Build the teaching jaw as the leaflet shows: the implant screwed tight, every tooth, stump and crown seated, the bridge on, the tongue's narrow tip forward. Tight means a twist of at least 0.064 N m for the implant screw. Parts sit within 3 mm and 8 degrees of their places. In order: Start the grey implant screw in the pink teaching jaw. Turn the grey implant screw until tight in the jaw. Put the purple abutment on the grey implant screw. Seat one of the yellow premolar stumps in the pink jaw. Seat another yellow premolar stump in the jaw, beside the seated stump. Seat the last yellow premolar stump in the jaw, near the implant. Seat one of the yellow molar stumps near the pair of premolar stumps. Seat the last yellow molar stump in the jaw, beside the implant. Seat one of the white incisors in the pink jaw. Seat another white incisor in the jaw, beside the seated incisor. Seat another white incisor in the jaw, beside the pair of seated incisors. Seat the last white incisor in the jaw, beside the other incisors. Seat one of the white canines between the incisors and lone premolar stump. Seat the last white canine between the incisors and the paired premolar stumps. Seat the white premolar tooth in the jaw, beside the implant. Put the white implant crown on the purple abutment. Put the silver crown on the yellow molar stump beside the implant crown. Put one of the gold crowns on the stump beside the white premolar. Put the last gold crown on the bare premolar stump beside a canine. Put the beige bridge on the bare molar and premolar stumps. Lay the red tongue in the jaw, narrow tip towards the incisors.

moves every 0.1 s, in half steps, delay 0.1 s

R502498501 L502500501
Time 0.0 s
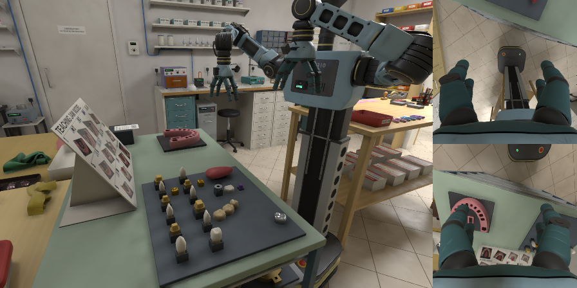C521 R509536503500600500562500422112t519434631i519566631m481566631r481434631e526468576 L565518433500600500438500579112t519566631i519434631m481434631r481566631e623496396

B502502501
B508508502
L504500497 B516517504
B524526506
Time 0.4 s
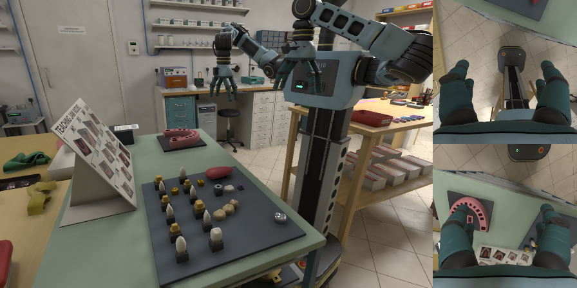C521 R509536501500600499562500422112t519434631i519566631m481566631r481434631e526468574 L565517431500600499438501578112t519566631i519434631m481434631r481566631e623496394

B532534509
B538541510
L502500497 B542546511
B545549512
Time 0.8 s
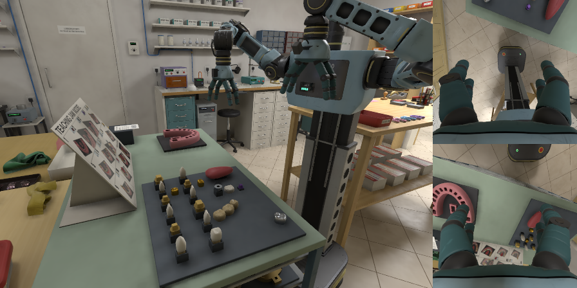C521 R508536476500600500564500423112t519434631i519566631m481566631r481434631e523468553 L566518408500600500436500577112t519566631i519434631m481434631r481566631e625497376

B547550513
B547550513
R504500500 B545549512
B542546511
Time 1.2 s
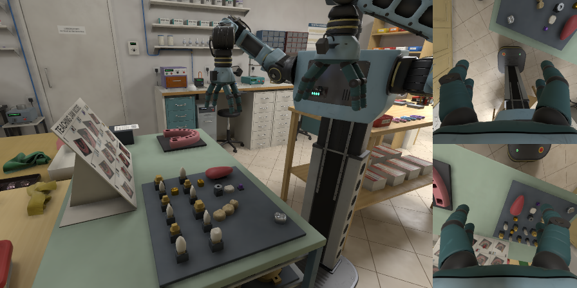C521 R507536444500600500567500426112t519434631i519566631m481566631r481434631e520468523 L567518378500600500433500574112t519566631i519434631m481434631r481566631e627496348

B538541510
B532534509
B525527507
B518519505
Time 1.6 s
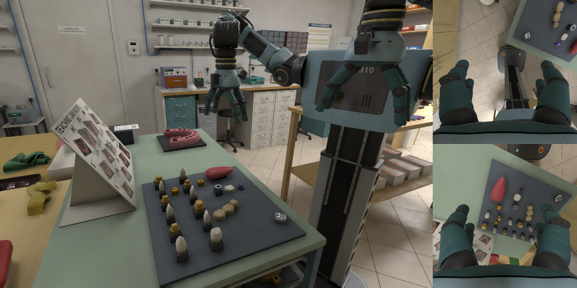C521 R508536416500600501569500428112t519434631i519566631m481566631r481434631e518468492 L570518352500600501431500572112t519566631i519434631m481434631r481566631e631496321

B510510502
hold
hold
hold
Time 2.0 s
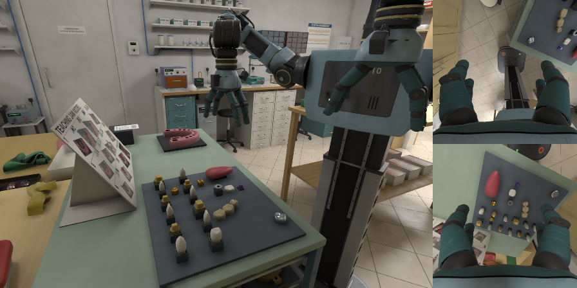C521 R508536413500600500569500428112t519434631i519566631m481566631r481434631e518468488 L571518349500600500431500572112t519566631i519434631m481434631r481566631e631496318

hold
hold
hold
hold
